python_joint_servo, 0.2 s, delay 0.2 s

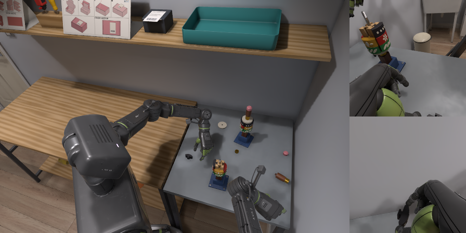R joints 74 29 -91 98 28 -96 152, 584 -151 942, 51 18 -84, 33 -95 0, 27, tips 15 17 124, 15 75 126, 6 43 72, -10 40 65, -21 39 58. L joints 66 42 -90 55 127 -83 -79, 442 270 831, -42 -1 -91, -2 100 0, 36, tips 15 -12 124, 15 -82 126, 6 -43 74, -10 -40 66, -21 -39 60. Torso joints 462. Base. Camera 160 -393 1889, 18 67 -72, 92 -37 -11
right.servo_j([1.285, 0.512, -1.588, 1.708, 0.493, -1.676, 2.659])
right.gripper.move(0.027)
right.move_thumb(0.015, 0.017, 0.124)
right.move_index(0.015, 0.075, 0.126)
right.move_middle(0.006, 0.043, 0.072)
right.move_ring(-0.010, 0.040, 0.065)
right.move_little(-0.021, 0.039, 0.058)
left.servo_j([1.158, 0.741, -1.577, 0.952, 2.219, -1.442, -1.375])
left.gripper.move(0.036)
left.move_thumb(0.015, -0.012, 0.124)
left.move_index(0.015, -0.082, 0.126)
left.move_middle(0.006, -0.043, 0.074)
left.move_ring(-0.010, -0.040, 0.066)
left.move_little(-0.021, -0.039, 0.060)
torso.move(0.462)
base.move(0.000, 0.000, 0.000)

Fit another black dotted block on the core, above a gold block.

right.servo_j([1.314, 0.417, -1.587, 1.800, 0.514, -1.760, 2.660])
right.gripper.move(0.025)
right.move_thumb(0.015, 0.018, 0.125)
right.move_index(0.015, 0.072, 0.126)
right.move_little(-0.021, 0.039, 0.059)
left.servo_j([1.027, 1.055, -1.518, 1.288, 2.275, -1.045, -1.112])
left.gripper.move(0.039)
left.move_thumb(0.015, -0.009, 0.124)
left.move_index(0.015, -0.084, 0.126)
left.move_middle(0.006, -0.043, 0.073)
left.move_ring(-0.010, -0.040, 0.065)
